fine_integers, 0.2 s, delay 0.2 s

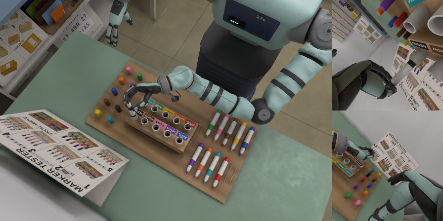R 397 -340 256, 0 0 -100, 100 0 0, 81, tips 13 -10 103, 18 89 104, 3 90 105. L 579 -185 176, 100 0 -1, 0 100 1, 14, tips 13 -27 104, 17 -53 105, 3 -54 105. Base. Camera 747 77 922, -28 -20 -94, -54 84 -2
39725,-33972,25600,-22190,-22180,-19,8060,1259,-1033,10330,1784,8897,10429,338,8961,10529,57852,-18548,17644,128,15847,106,1388,1273,-2717,10427,1733,-5349,10474,335,-5382,10495,0,0,0

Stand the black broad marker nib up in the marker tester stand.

39725,-33983,25595,-22200,-22190,-19,8060,1258,-1031,10331,1785,8896,10429,337,8961,10529,57879,-18532,15568,125,15848,106,0,1317,-3408,10275,1779,-4960,10407,348,-5224,10447,-3,1,2
